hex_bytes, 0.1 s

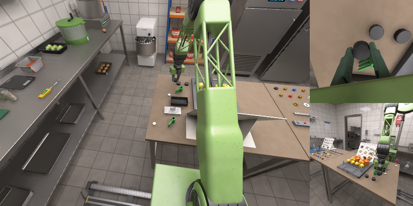R 175 710 847, 0 100 -1, 95 0 31, 34. Base. Camera 772, 0 77 64, 100 0 0

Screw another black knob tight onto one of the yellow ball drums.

77087E7AF8037F8654FFF800800800
